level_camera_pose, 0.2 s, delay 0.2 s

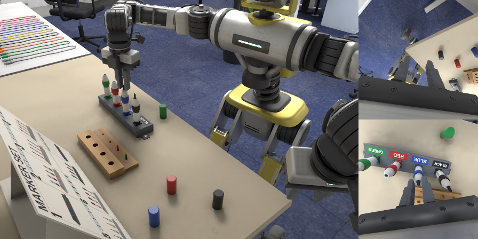R -177 460 853, 0 100 0, 89 0 -45, 16. L 218 391 343, 4 92 38, -99 0 11, 35. Base. Camera 601, 0 57 82, 100 -1 0
R456615463500600500589500455016 L554598336504592538401500511035 B500500500

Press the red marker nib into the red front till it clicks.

R456609462500600500589500455016 L555598336
